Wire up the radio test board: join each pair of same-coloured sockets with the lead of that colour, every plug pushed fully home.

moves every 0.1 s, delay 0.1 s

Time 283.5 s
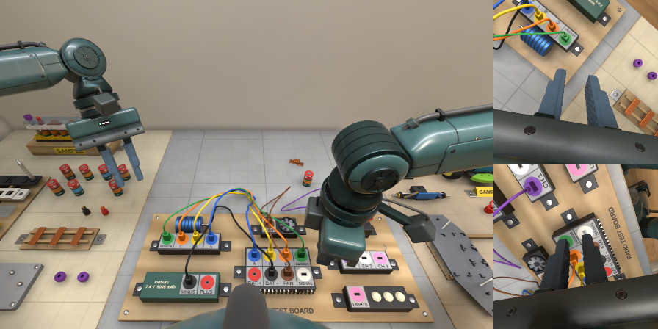C543 R533596298499600500471500404019e607526292 L446584329524587457412502453024e390528291 E500543

R534492503500519500500 L514485512490490495500
R534492503500519500500 L513487510492492496500
R534492503500519499500 L508491506495495497500
R532491503500518499500
R530490503500519500500
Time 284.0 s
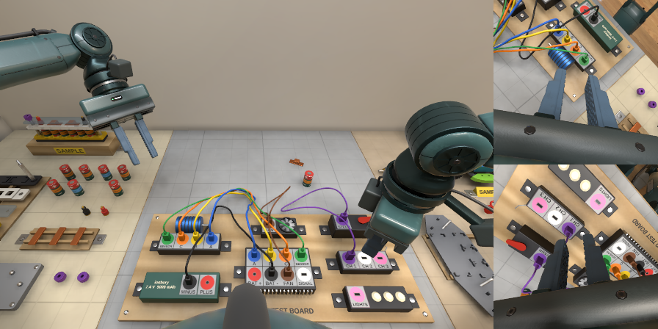C543 R552592299500600500439500421019e622527274 L453576335539577449421500439024e396529296 E500543

R528490504500519500500 L500500500
R526490504500519499500
R524489504500519499500
R523489504500519500500
R522489504500519500500
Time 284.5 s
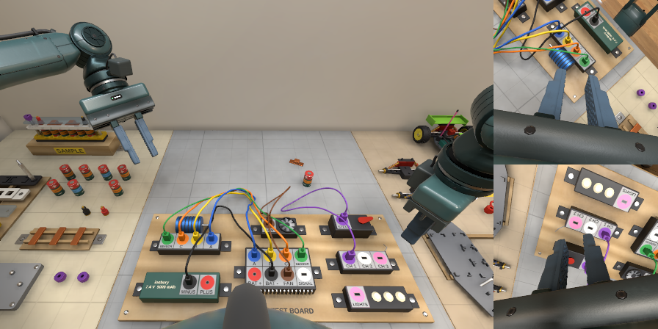C543 R566587301500600500416500445019e629530259 L453576335539576449421500439024e396529296 E500543

R520489504500519500500
R519488505500518499500
R518488504500518499500
R516489504500517500500
R510493503500511500500
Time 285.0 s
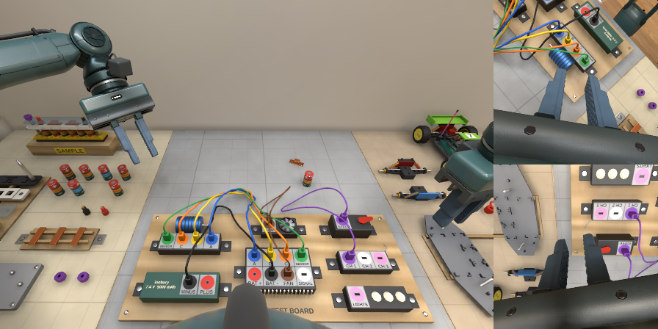C543 R578580303500600500402500478019e632532251 L453576335539576449421500439024e396529296 E500543

R504498501
hold
hold
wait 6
B499497500
B498493500
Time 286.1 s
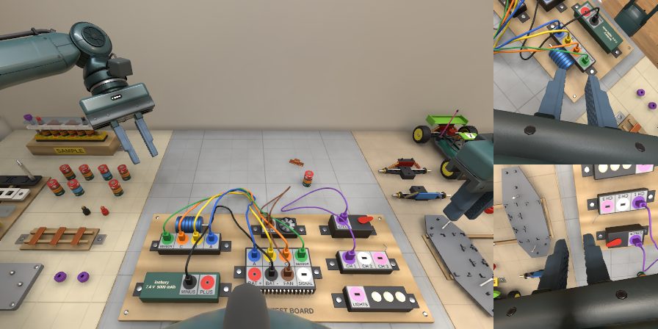C543 R581578304500600500400500491019e632532250 L453576335539576449421500439024e396529296 E500543

L501500500 B497488500
B496484500
R500501500 B495481500
B494478500
R500500500 B493474500
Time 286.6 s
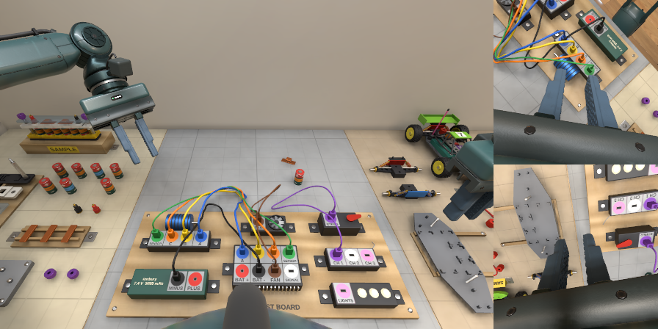C543 R581578304500600500400500491019e632532250 L453576335539576449421500439024e396529296 E500543

B492471500
B491469500
B491467500
B491465500
B490463500
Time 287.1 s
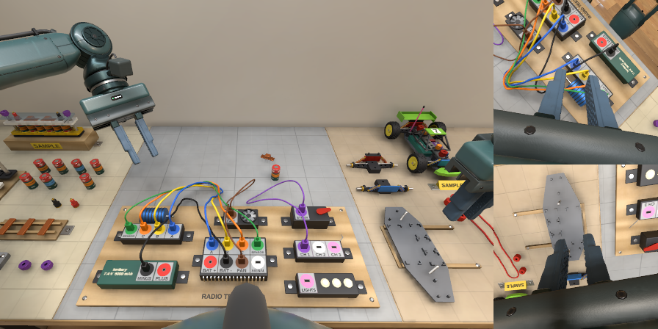C543 R581578304500600500400500491019e632532250 L453576335539576449421500439024e396529296 E500543

B490463500
B490463500
B490463500
B490463500
B490464500
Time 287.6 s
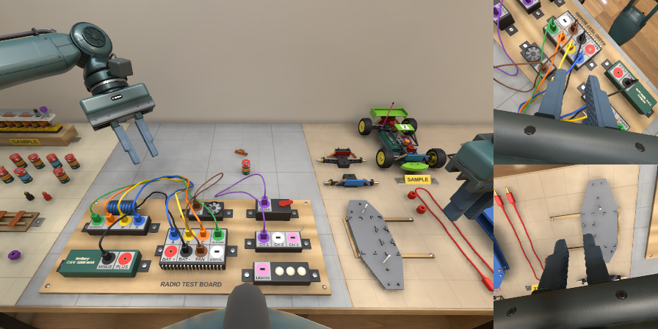C543 R581578304500600500400500491019e632532250 L453576335539576449421500439024e396529296 E500543

B491466499
B491468499
B492470500
B493473500
B494476500
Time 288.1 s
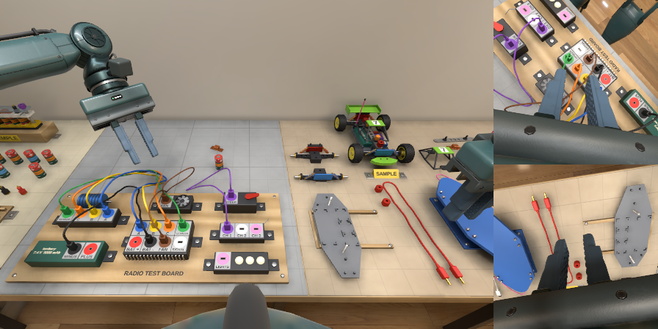C543 R581578304500600500400500491019e632532250 L453576335539576449421500439024e396529296 E500543

B494480500
B495483500
B496487500
B498491500
B499495500
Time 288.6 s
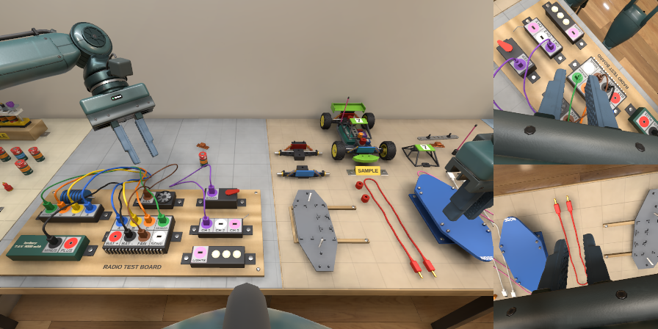C543 R581578304500600500400500491019e632532250 L453576335539577449421500439024e396529296 E500543

hold
hold
R500515499
R502532498
R503545497500501500500
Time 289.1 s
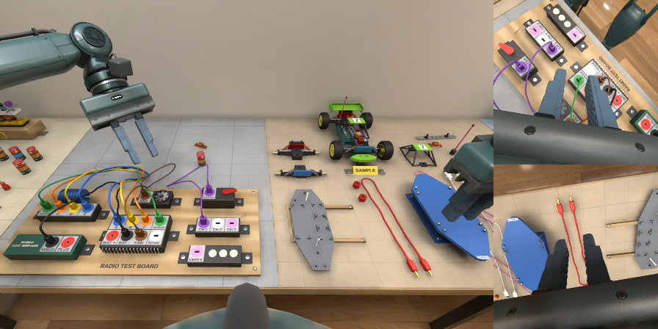C543 R581579304500600500400500491019e632533250 L453576335539576449421500439024e396529296 E500543

R502550497
R502550497
R503547497
R502537498500501500500
R501526499
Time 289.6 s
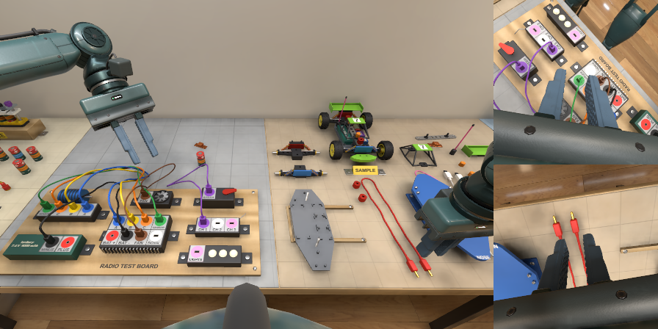C543 R583604303500600500400500492019e633538249 L453576335539576449421500439024e396529296 E500543

R501513499
R500504500
hold
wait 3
R500499500
R501499500
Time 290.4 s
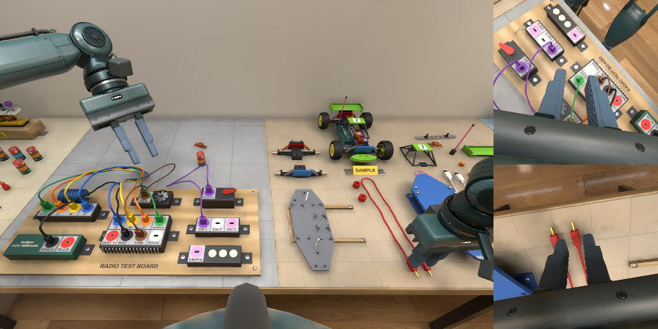C543 R583614302500600500400500493019e632539250 L453576335539576449421500439024e396529296 E500543

hold
hold
hold
R500510496
R500519493
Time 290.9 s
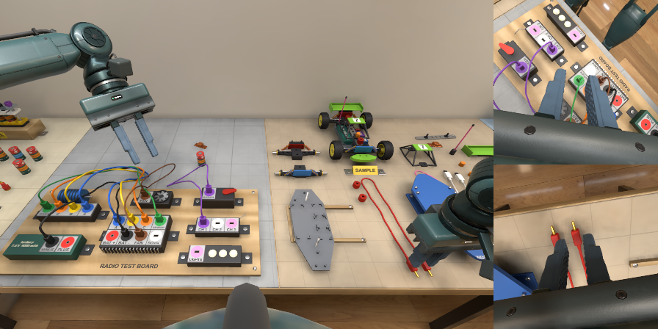C543 R583614302500600500400500493019e632539250 L453576335539576449421500439024e396529296 E500543

R501519495
R500515498
R500509500
R500504500
hold
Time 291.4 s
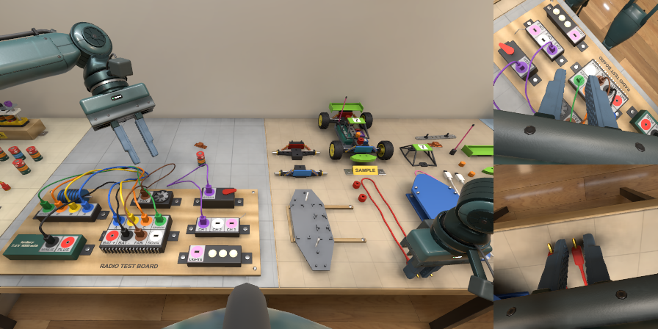C543 R584622300500600500400500493019e632541251 L453576335539576449421500439024e396529296 E500543

hold
R500500500500499500481
hold
hold
hold
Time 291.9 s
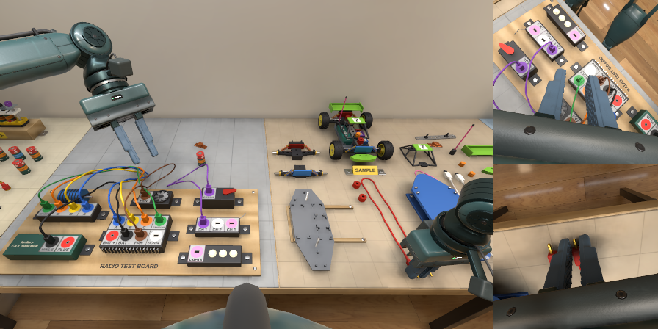C543 R584622300500600500400500493010e632541251 L453576335539576449421500439024e396529296 E500543

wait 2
R500485501
R500468503
R501455513e500489498 Le500501500
R503448525500501500500
R504448538
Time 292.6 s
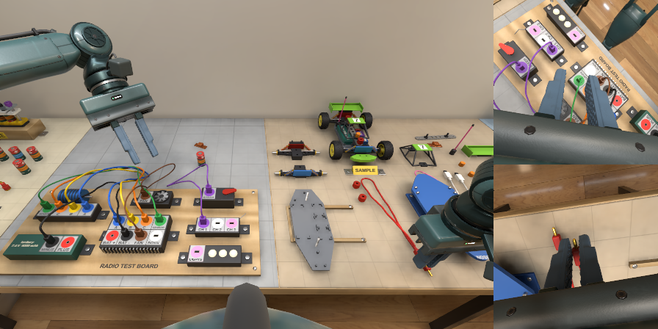C543 R584610303500600500400500493010e633539249 L453576335539576449421500439024e396530296 E500543

R505454546500500500500
R506457550501500501500
R506457551503500502500e488482528
R506454549505500503500e487481525
R506451543506501504500e488483520
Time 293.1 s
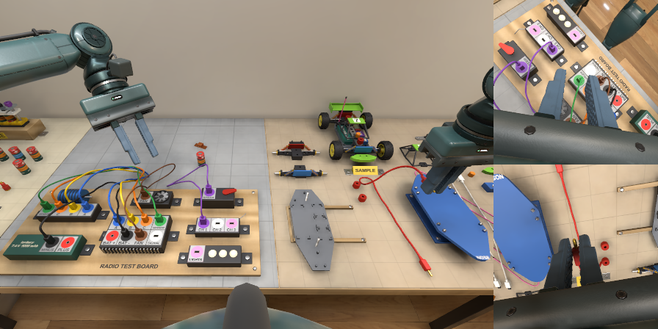C543 R587584327498600502400498493010e628530263 L453576335539576449421500439024e396530296 E500543

R505445529509502507500e495486505
R504440513511504509500e502490492
R502440491511507510500e509495478
R498444472510508510500e513499468
R495448462509508510500
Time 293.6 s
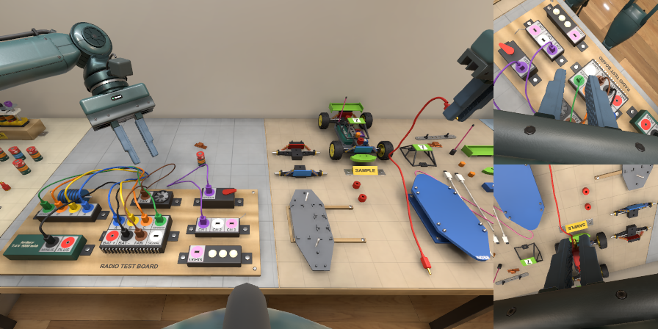C543 R589553338485597519401485498010e626523264 L453576335539576449421500439024e396530296 E500543

R493450458508509511500
R491450458507509511500
R489447463506509511500
R489442475505510512500
R489438488504510511500e493477506
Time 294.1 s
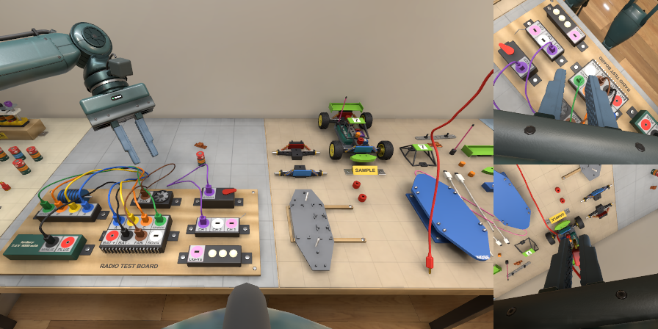C543 R585524317471588538407465510010e631525249 L453576335539576449421500439024e396530296 E500543

R486435499503507508500e487465515
R484436505503504505500e481460520
R481447508503500502500
R478461510504496499500
R474479512506492497500
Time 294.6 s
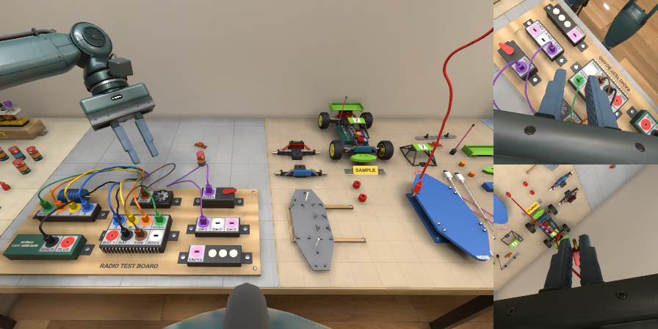C543 R577490316464581546414452517010e623507257 L453576335539576449421500439024e396530296 E500543

R470494514508490496500
R466500518509488495500
R462500520510486494500e489492513
R456500523512485493500
R452500525513484493500
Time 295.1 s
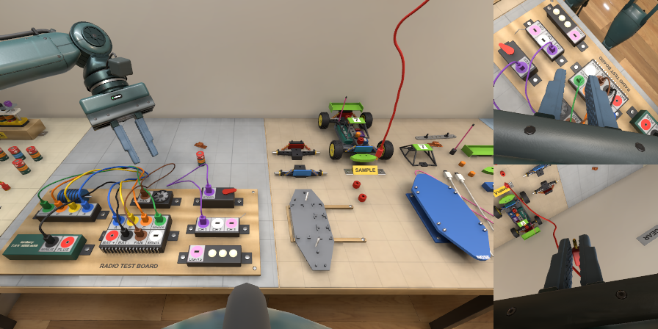C543 R560485324461577550409459492010e616500265 L453576335539576449421500439024e396530296 E500543

R451500527514484493500
R453500528514484492500
R457499527513485492500e478492519
R463499525512488493500e479493516
R468499523511490494500e480496515
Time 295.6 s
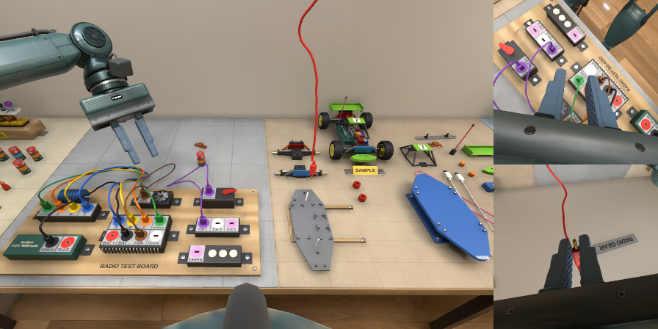C543 R536485337457571556411478460010e604496277 L453576335539576449421500439024e396530296 E500543

R472500522509491495500e481497514
R477500519507492496500
R482499515506494497500
R487499512505496497500
R490500508504497498500
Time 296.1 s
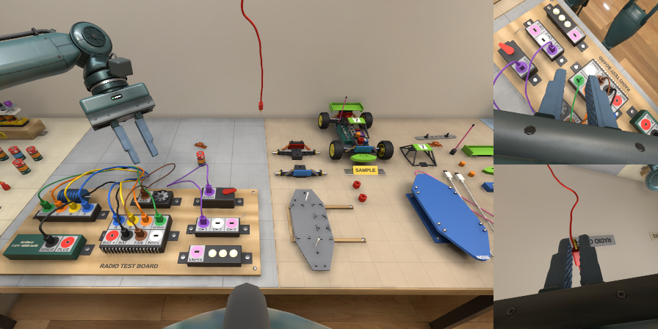C543 R520484350454566560419496441010e594494284 L453576335539576449421500439024e396530296 E500543

R495500504
hold
R500500500500500500500
hold
R500500500
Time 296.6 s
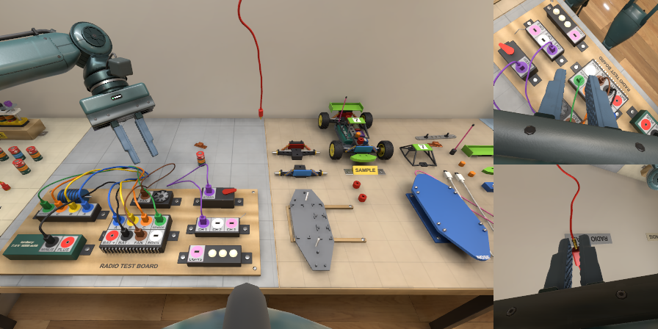C543 R517484352453564561421500439010e592494286 L453576335539576449421500439024e396530296 E500543

hold
hold
hold
hold
B500501500
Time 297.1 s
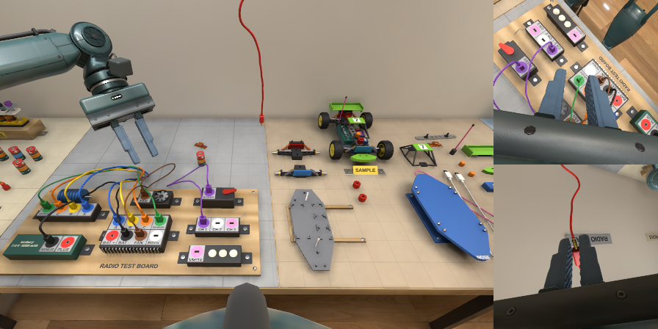C543 R517484352453564561421500439010e592494286 L453576335539576449421500439024e396530296 E500543

B502505500
B503510500
B504515500
B506519500
B507522500
